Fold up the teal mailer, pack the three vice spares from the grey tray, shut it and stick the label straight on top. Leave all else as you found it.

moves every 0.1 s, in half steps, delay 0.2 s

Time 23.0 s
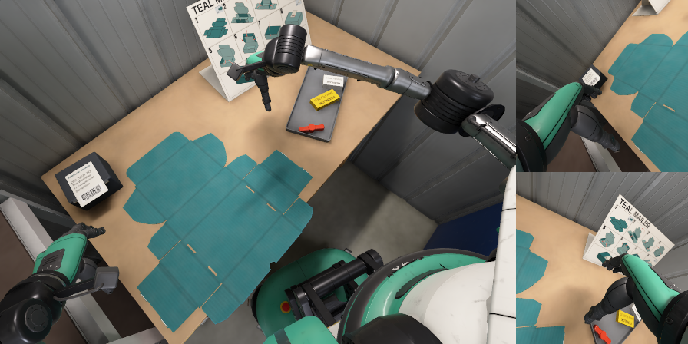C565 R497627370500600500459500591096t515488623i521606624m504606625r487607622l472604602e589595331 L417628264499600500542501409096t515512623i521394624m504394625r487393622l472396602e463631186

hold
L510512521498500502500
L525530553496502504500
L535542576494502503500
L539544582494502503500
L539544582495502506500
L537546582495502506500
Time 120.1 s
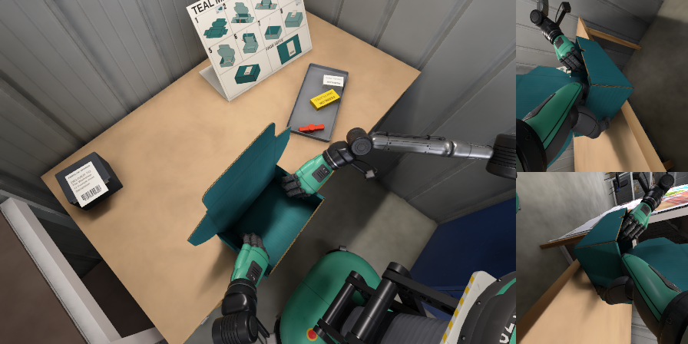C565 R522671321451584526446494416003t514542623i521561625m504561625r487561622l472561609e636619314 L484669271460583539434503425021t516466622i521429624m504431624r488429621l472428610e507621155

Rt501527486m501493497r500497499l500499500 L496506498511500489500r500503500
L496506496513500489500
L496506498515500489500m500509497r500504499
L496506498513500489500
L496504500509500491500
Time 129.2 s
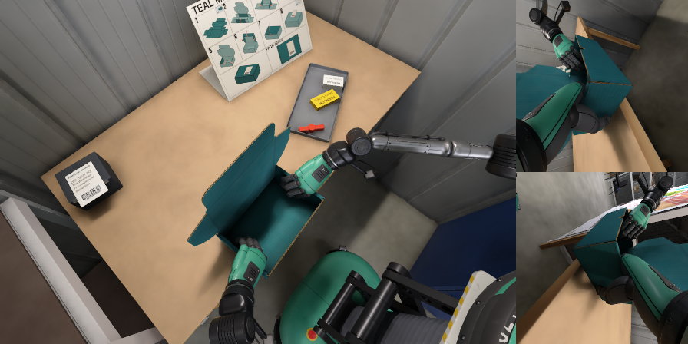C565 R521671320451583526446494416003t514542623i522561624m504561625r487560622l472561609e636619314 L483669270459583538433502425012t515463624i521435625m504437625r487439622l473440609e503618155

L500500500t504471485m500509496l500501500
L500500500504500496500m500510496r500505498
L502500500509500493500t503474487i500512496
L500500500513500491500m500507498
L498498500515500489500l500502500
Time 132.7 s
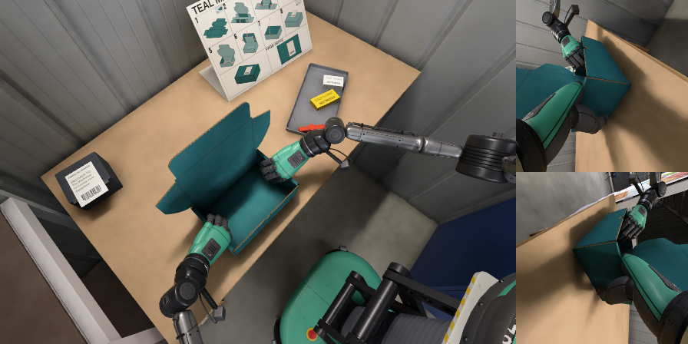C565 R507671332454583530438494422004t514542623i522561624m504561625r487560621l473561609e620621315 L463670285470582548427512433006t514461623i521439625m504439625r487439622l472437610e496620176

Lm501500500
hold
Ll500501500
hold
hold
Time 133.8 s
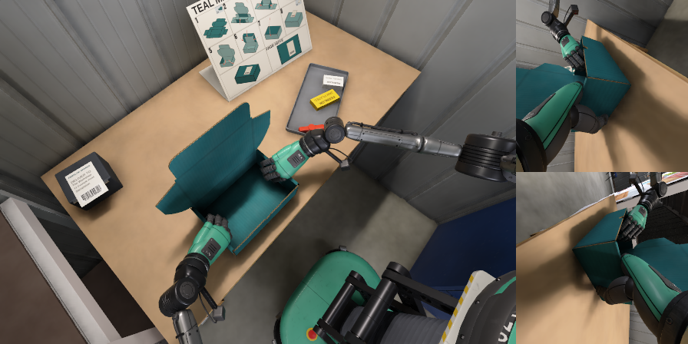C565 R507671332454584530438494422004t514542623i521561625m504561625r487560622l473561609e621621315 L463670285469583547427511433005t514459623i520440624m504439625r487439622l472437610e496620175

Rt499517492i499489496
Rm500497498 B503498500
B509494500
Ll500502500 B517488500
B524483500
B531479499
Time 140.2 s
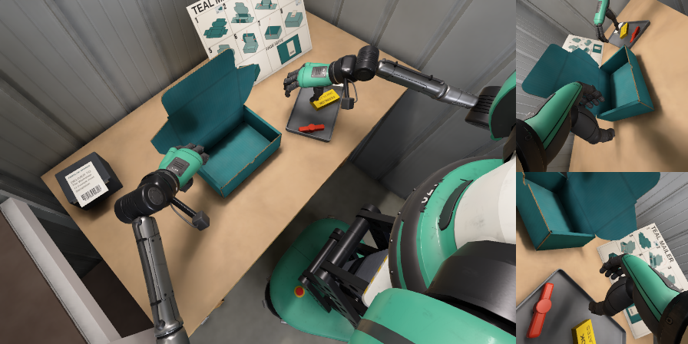C565 R531652389489596525405482526063t515507624i521585625m504586625r487587622l473586610e638621345 L454641316487596524457517411059t515490624i521416625m504416625r488415622l473413609e479609207

R532506521488536499500 L497488490493486487500
R534506519488536499500 L497488490493486487500
R534508519486536499500 L497488490491488487500
R532506521486536499500 L497490490491488485500
R532506521488536499500 L497490490493486485500
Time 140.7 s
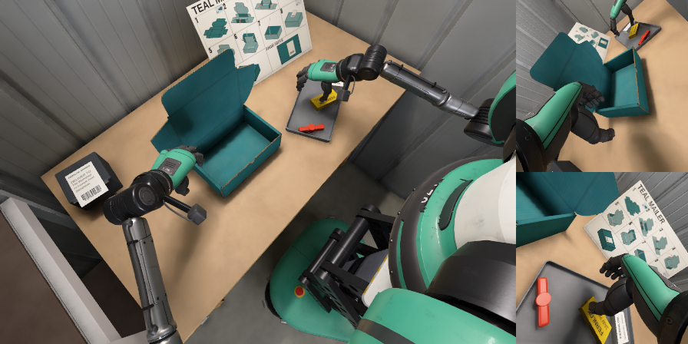C565 R541654394496599515419488558063t515507624i521586625m504586625r487587622l473586610e638625339 L453638313497599517471515406059t515490624i521416625m504416625r488415622l473413609e477607207

R532508521488536499500 L495490489493486487500
R534508521488536499500 L497488488493486487500
R534506521486536499500 L497488488493486487500
R532506519486534499500 L497490490493488487500
R521504514492522497500 L498494496495492491500
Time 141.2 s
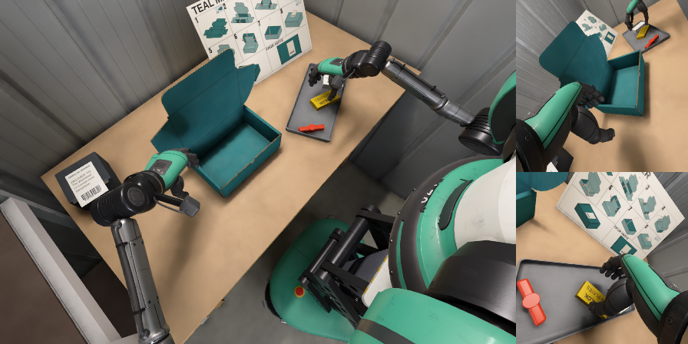C565 R550656399499600503443497582063t515507624i521586625m504586625r487587622l473586610e635628335 L453635309508599511485512402059t515490624i521416625m504416625r488415622l473413609e477606206

hold
L500500500
hold
hold
hold
hold
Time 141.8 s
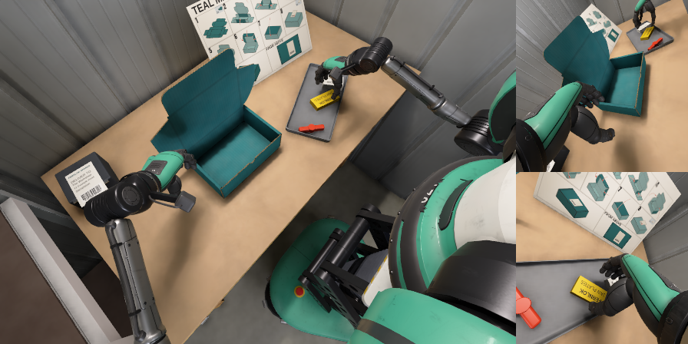C565 R552657401500600500451500587063t515507624i521586625m504586625r487587622l473586610e634629335 L453635309511599509489510401059t515490624i521416625m504416625r488415622l473413609e476605206

R502500498 L502500498
hold
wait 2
R498526502t500501500r500499500
R496550502
R498550500
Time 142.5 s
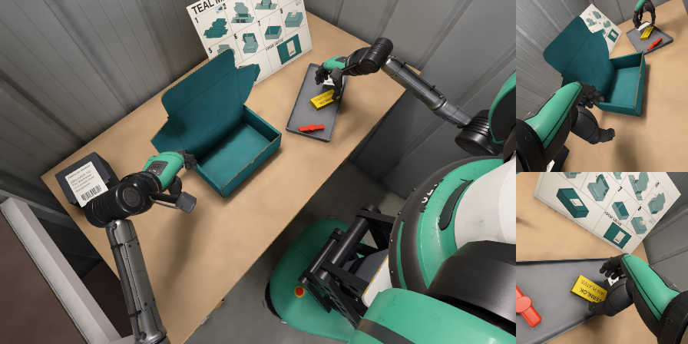C565 R553657401500600500451500587063t515507624i521586625m504586625r487587622l473586610e634629335 L453635308511599509489510401059t515490624i521416625m504416625r488415622l473413609e476605206

R500538500
R500532500
R500528498
R500516498
R500504500
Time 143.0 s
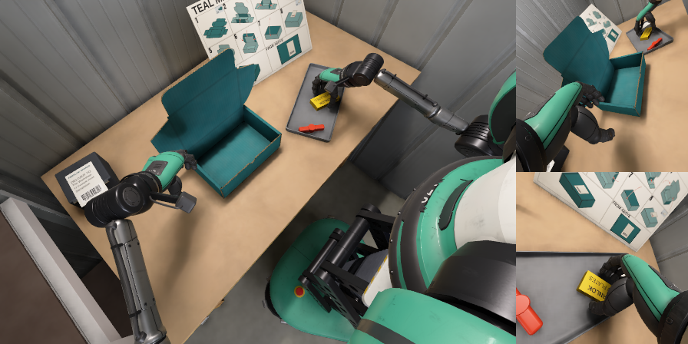C565 R552669401500600500451500587062t515508624i521586625m504586625r487586622l473586610e634630332 L453635308511599509489510401059t515490624i521416625m504416625r488415622l473413609e476605206

hold
Rt500503500i500497500m500497500r500498500l500502499
Rt500505500i500495500m500495500r500495500l500499499
Rt500505500i500495500m500495500l499500499
Rt500505500i500495500m500495500r500495500l499501499
Rt500504500i500495500m500495500r500495500l499503498
Rt500504500i500495500m500495500r500495499l499503498
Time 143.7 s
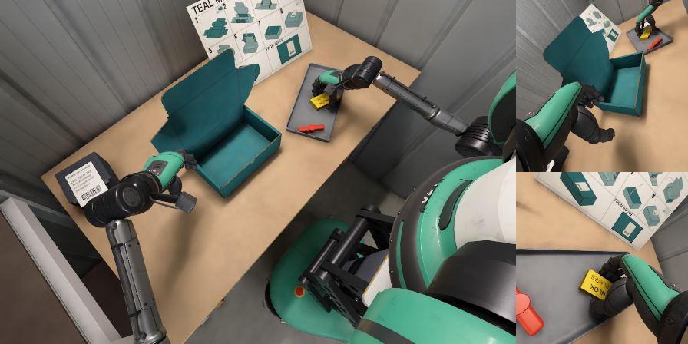C565 R552670401500600500451500587053t515513624i521580625m504581625r487581622l473583611e634631331 L453635308511599509489510401059t515490624i521416625m504416625r488415622l473413609e476605206

Rt500504500i500495500m500495500r500494499l499508498
Rt500504500i500495500m500495500r500495500
Rt500499500i500495500m500495500r500495500
Rt500504500i500499500m500500499r500496500
Rt500506499
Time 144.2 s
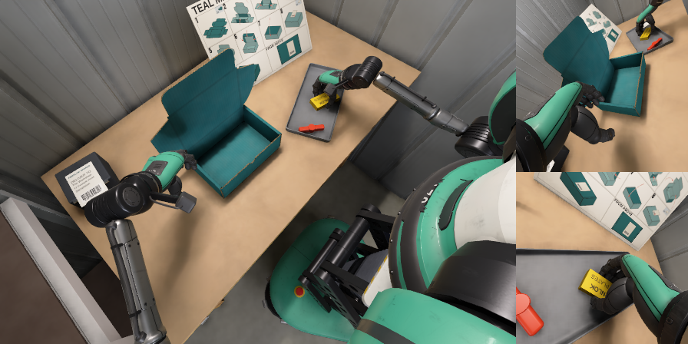C565 R552670401500600500451500587042t515517625i521574625m504574626r487573622l472589609e634631331 L453635308511599509489510401059t515490624i521416625m504416625r488415622l473413609e476605206

Rt500508499i500499500m500500499r501500500
Rm500498500
R500500500
Rt500505499r500499500
R498494500500498500500
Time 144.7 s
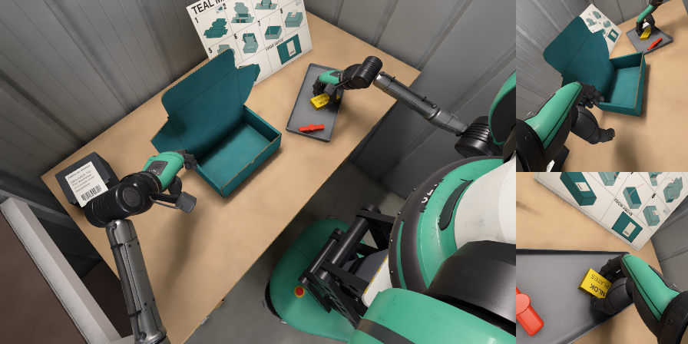C565 R552670401500600500451500587041t515517624i521574626m504573625r488573622l472590609e634631331 L453635308511599509489510401059t515490624i521416625m504416625r488415622l473413609e476605206

R494464497500494500500
R488432495500486500500
R479432490500476500500
R471452483500468498500
R466470481500464498500
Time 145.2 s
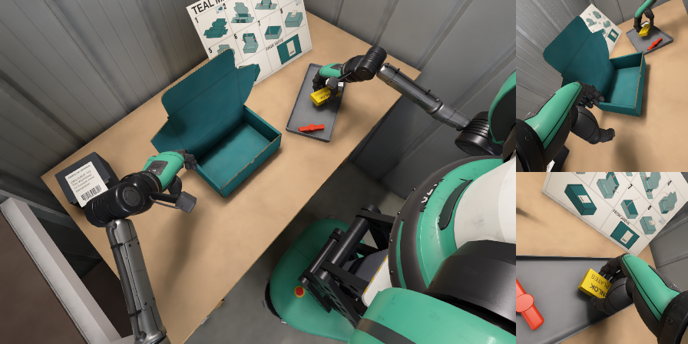C565 R550660400501600500443500582041t515517624i521574626m504573625r488573622l472590609e634629336 L453635308511599509489510401059t515490624i521416625m504416625r488415622l473413609e476605206

R465480483498462498500
R467484483498462498500
R465486483500462500500
R465488483500462500500
R466488481500462498500
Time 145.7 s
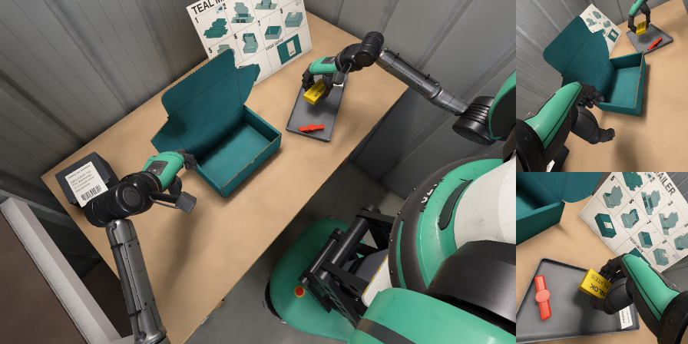C565 R542655395503600500420502560041t515517624i521574626m504573625r488573622l472590609e633626342 L453635308511599509489510401059t515490624i521416625m504416625r488415622l473413609e476605206

R466486481500462498500
R467486483500464498500
R467486483498464500500
R468488481498462500500
R466488481500462498500
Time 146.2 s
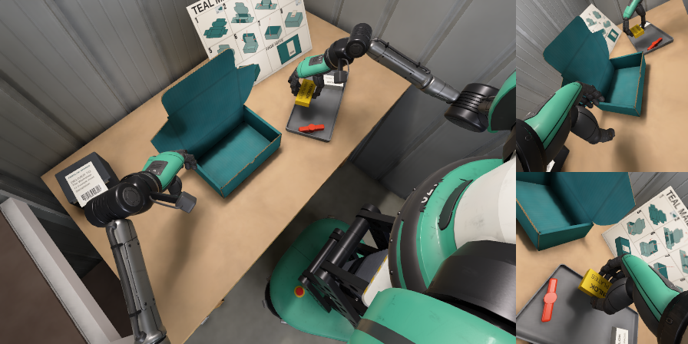C565 R531652390504600501404504526041t515517624i521574626m504574625r488573622l472590609e627622351 L453635308511599509489510401059t515490624i521416625m504416625r488415622l473413609e476605206

R466486481500464498500
R466486481500464498500
R466486481500462500500
R462488476500462500500
R460488474500462498500
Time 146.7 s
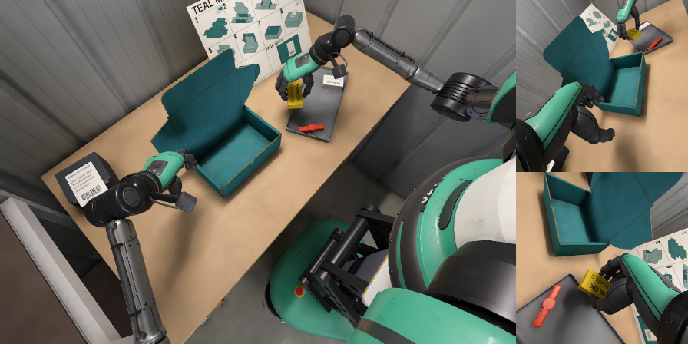C565 R522649385506600503401506491041t515517624i521574626m504574625r488573622l472590609e617619357 L453635308511599509489510401059t515490624i521416625m504416625r488415622l473413609e476605206

R459488470500462498500
R453488463498464498500
R446492453498464498500
R441492444500464498500
R434496434500464500500
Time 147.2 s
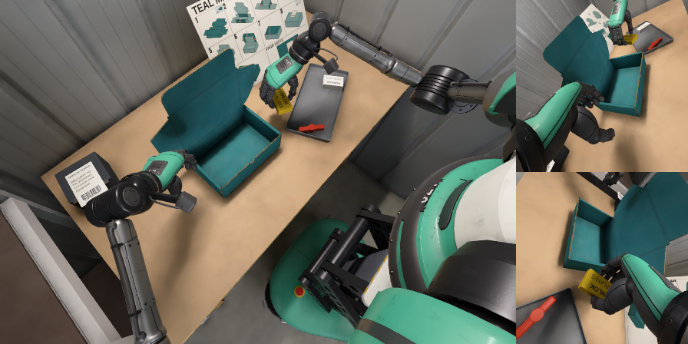C565 R510646377507600504410508458041t515517624i521574626m504574625r488573622l472590609e602617359 L453635308511599509489510401059t515490624i521416625m504416625r488415622l473413609e476605206

R430498427500466500500
R434512428500470498500
R443530438500476500500
R465558463500486500500
R487576485500494502500
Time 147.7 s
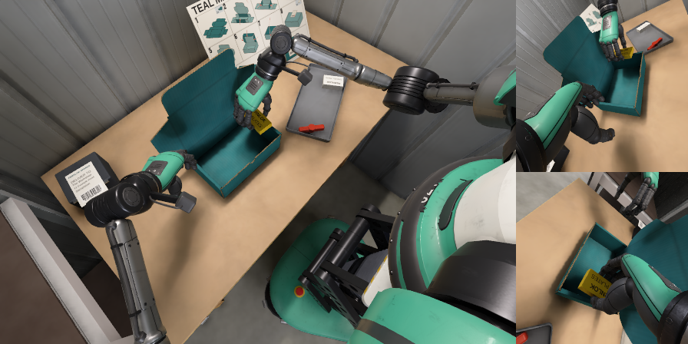C565 R492649359507600506426509433041t515517624i521574626m504574625r488573622l472590609e583615355 L453635308511599509489510401059t515490624i521416625m504416625r488415622l473413609e476605206

R498582498
R500574500
R500552500
R500530500
R502512500
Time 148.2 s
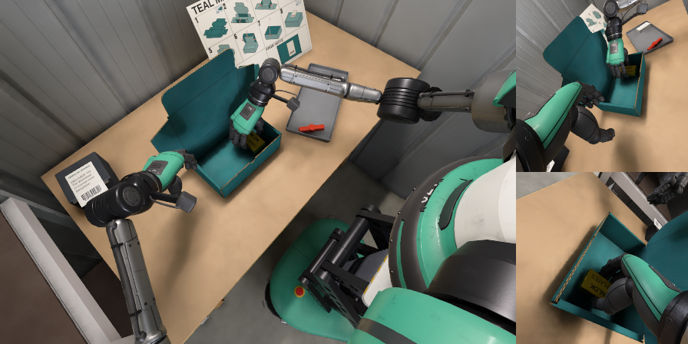C565 R490669357506600505428508431041t515517624i521574626m504574625r488573622l472590609e582618351 L453635308511599509489510401059t515490624i521416625m504416625r488415622l473413609e476605206

hold
hold
R500498500
R500500500t499504500
Rt500501500i500499500m500499500r500499500
Rt500499500i500501500m500501500r500501500
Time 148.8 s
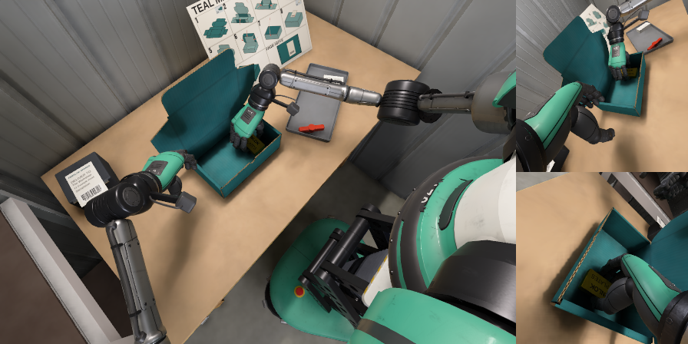C565 R491670357506600506428508431041t515517624i521574626m504574625r488573622l472590609e582619350 L453635308511599509489510401059t515490624i521416625m504416625r488415622l473413609e476605206

Rt500499500i500502500m500502500r500502500l500501499
Rt500498500i500503500m500503500r500503500l500502499
Rt500498500i500503500m500503500r500503500l500504499
Rt500497500i500504500m500504500r500504500l499506498
Rt500499500i500504500m500504500r500505500l499503499
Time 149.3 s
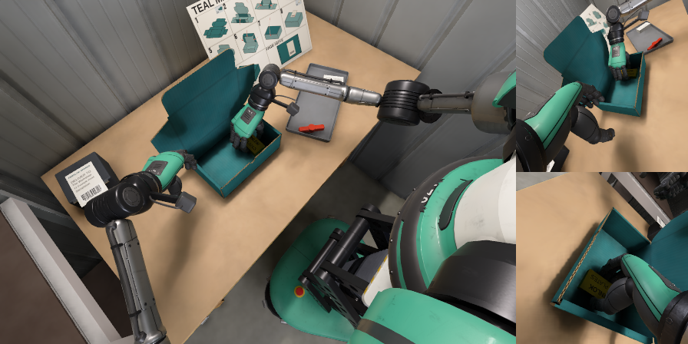C565 R491670357506600506428508431046t515515624i521576626m504576625r488575622l473589609e582619350 L453635308511599509489510401059t515490624i521416625m504416625r488415622l473413609e476605206

hold
Rl500497501
R500492500l501497501
R502454498l501497501
R506412499500502500500l500496501
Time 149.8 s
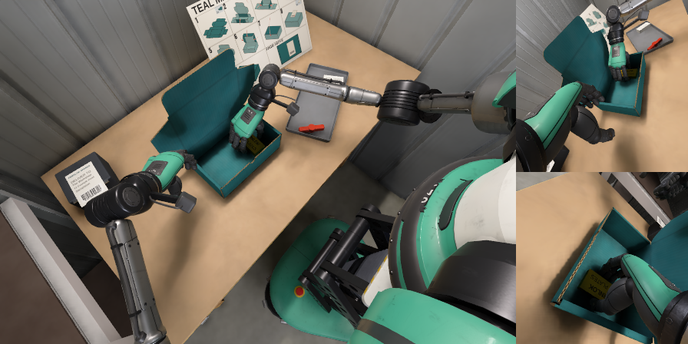C565 R491670357506600506428508431052t515513624i521581626m504580625r488581622l472591608e582619351 L453635308511599509489510401059t515490624i521416625m504416625r488415622l473413609e476605206

R516400505500508500500l499498500
R526412519500516500500l500497500
R535446533500528500500l500496500
R540478546500536500500l500496500
R544496550500538500500
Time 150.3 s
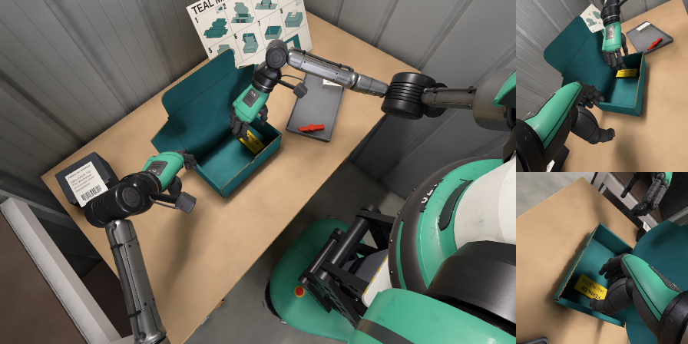C565 R494649360506600506422508438052t515513624i521581626m504580625r488581622l472586609e588617356 L453635308511599509489510401059t515490624i521416625m504416625r488415622l473413609e476605206

R544500550500538500500
R542502548500538502500
R542502546502538502500
R540502544502540500500
R540502542500540500500t500497500i500503500m500503500r500503500l500503500
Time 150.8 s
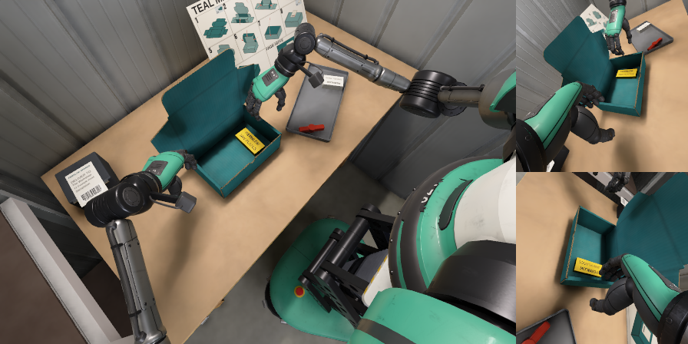C565 R506648373506600504405507469052t515513624i521581626m504580625r488581622l472583609e603619357 L453635308511599509489510401059t515490624i521416625m504416625r488415622l473413609e476605206

R538504540500538502500t500495500i500504500m500504500r500505500l501502500e541510492
R539504538502538500500l501502500e537510489
R539504536502538500500l500502500
R537504536500538502500
R537506534500538502500
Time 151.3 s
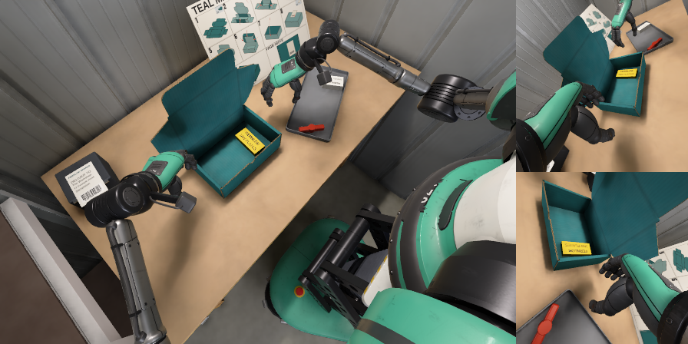C565 R517649383507600503400506505060t515509624i521584626m504584625r488585622l473586609e614621355 L453635308511599509489510401059t515490624i521416625m504416625r488415622l473413609e476605206

R537506532502538500500
R535506529502538500500
R535506529500540500500
R535506529500540500500
R535506529502538500500
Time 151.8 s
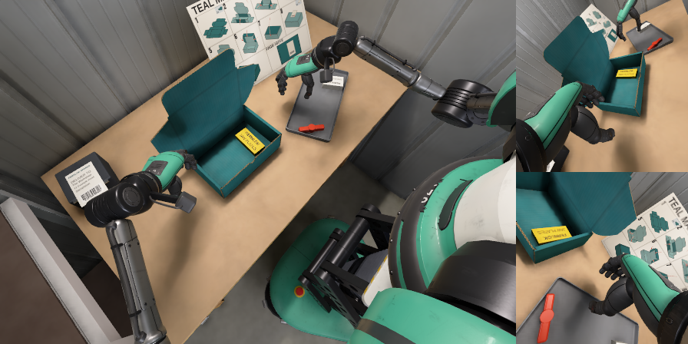C565 R526650391505600501407505536061t515509624i521584626m504584625r488585622l472587609e621622352 L453635308511599509489510401059t515490624i521416625m504416625r488415622l473413609e476605206

R535506529502538500500
R535506529502538500500
R535506531502538502500
R537508530500538502500
R537506530500538500500
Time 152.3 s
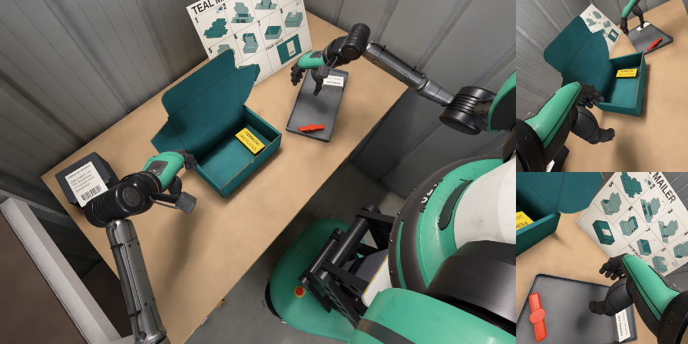C565 R536652399504600500429503570061t515509624i521584626m504584625r488585622l472587609e626625348 L453635308511599509489510401059t515490624i521416625m504416625r488415622l473413609e476605206

R535506529502538500500
R535506529502538500500
R535506529500540500500
R535506529500540500500
R535506531502538500500
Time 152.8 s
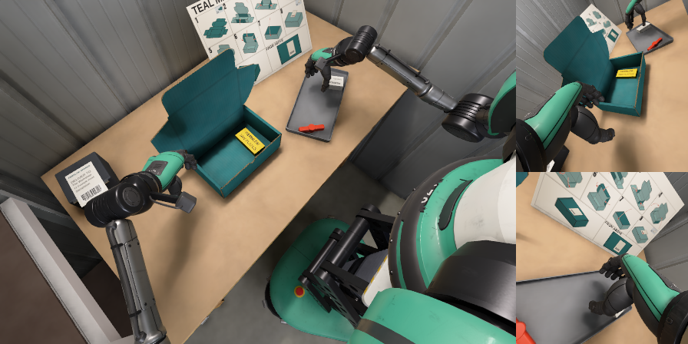C565 R546654407503600500458502591061t515509624i521584626m504584625r488585622l472587609e627627344 L453635308511599509489510401059t515490624i521416625m504416625r488415622l473413609e476605206

R535506529502538500500
R535506529500538502500
R535504529500538502500
R535504529502538500500
R535506529502538500500
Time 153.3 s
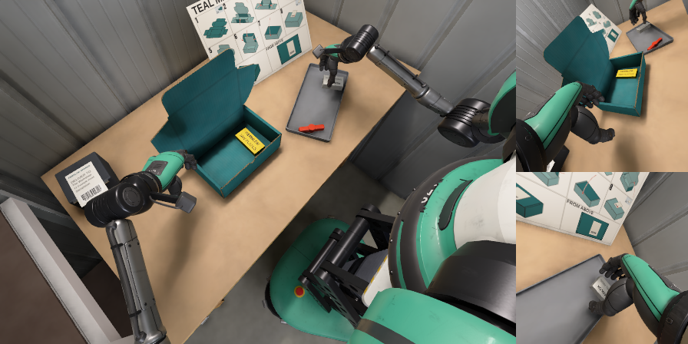C565 R555656415501600499489501599061t515509624i521584626m504584625r488585622l472587609e625628343 L453635308511599509489510401059t515490624i521416625m504416625r488415622l473413609e476605206

R534506527500536500500
R521504516500522500500
R507500507
hold
hold
